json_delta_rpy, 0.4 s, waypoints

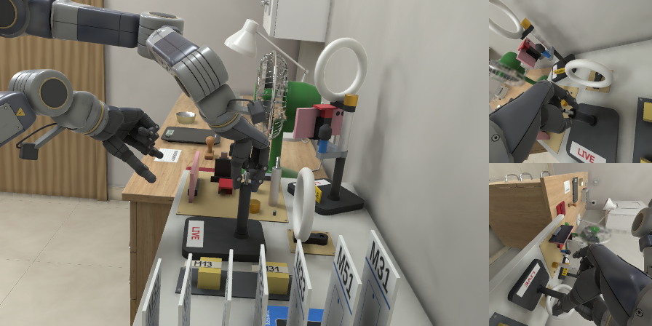R 449 61 149, 74 19 -64, -25 97 0, 72, tips 15 -12 123, 15 106 124, 6 44 74, -10 40 66, -21 39 60. L 614 101 124, -1 1 -100, -56 -83 0, 1, tips 3 -36 124, 27 -58 126, 7 -45 69, -10 -42 62, -21 -41 56. Camera 734 -658 453, -15 92 -35, 98 20 9

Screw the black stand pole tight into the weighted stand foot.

{"right": {"position": {"x": 0.0, "y": 0.6, "z": -0.1}, "rotation": {"roll": -0.1, "pitch": 0.0, "yaw": 0.0}, "thumb": {"thumb_x": -0.2, "thumb_y": 0.3, "thumb_z": 0.1}, "index": {"index_x": 0.2, "index_y": 0.1, "index_z": 0.4}, "middle": {"middle_x": 0.4, "middle_y": 0.2, "middle_z": 0.1}, "ring": {"ring_x": 0.0, "ring_y": 0.0, "ring_z": -0.1}, "little": {"little_x": 0.2, "little_y": 0.0, "little_z": -0.1}}, "left": {"position": {"x": -0.2, "y": 1.0, "z": -0.6}, "rotation": {"roll": 0.0, "pitch": 0.1, "yaw": 0.0}, "grip": 0.10, "thumb": {"thumb_x": 1.9, "thumb_y": 7.2, "thumb_z": 0.1}, "index": {"index_x": -0.2, "index_y": -6.2, "index_z": -0.4}, "middle": {"middle_x": -0.1, "middle_y": -0.1, "middle_z": -0.6}, "ring": {"ring_x": -0.1, "ring_y": 0.1, "ring_z": -0.5}, "little": {"little_x": 0.0, "little_y": -0.1, "little_z": -0.3}}}
